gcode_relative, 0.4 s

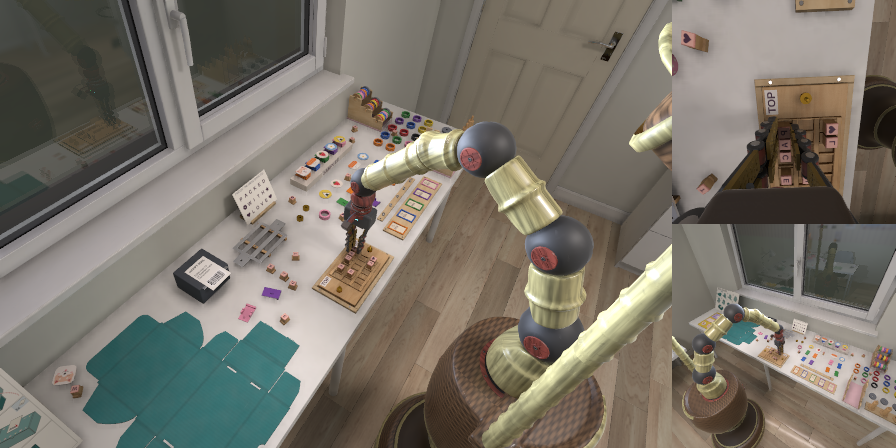R 621 12 57, -1 0 -100, -95 -32 1, 17. Base. Camera 21 688 1085, 50 -48 -72, -64 -77 7

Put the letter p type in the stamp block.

G91 G1 X-0.2 Y0.5 Z-3.0 A0.0 B0.0 C0.0 S11.6
